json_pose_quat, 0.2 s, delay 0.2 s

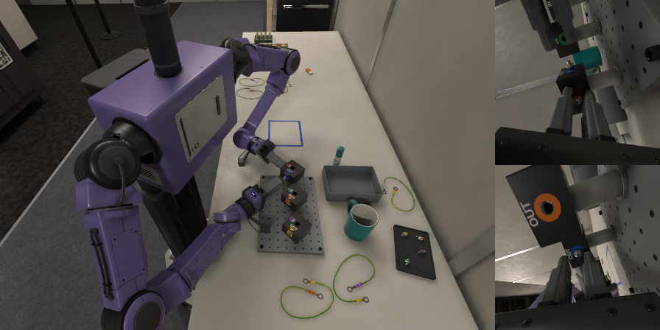R 303 90 83, 38 93 0, -13 5 -99, 21. L 290 180 82, 93 -37 0, 18 44 -88, 17. Base. Camera 476 -423 756, -33 60 -73, 89 45 -3
{"right": {"position": [0.303, 0.090, 0.083], "rotation": [0.702, -0.683, 0.183, -0.086], "gripper": 0.021}, "left": {"position": [0.290, 0.180, 0.082], "rotation": [0.529, -0.242, 0.663, -0.471], "gripper": 0.017}, "base": [0.000, 0.000, 0.000]}

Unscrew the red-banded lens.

{"right": {"position": [0.302, 0.091, 0.083]}, "left": {"rotation": [0.526, -0.245, 0.664, -0.472], "gripper": 0.009}}
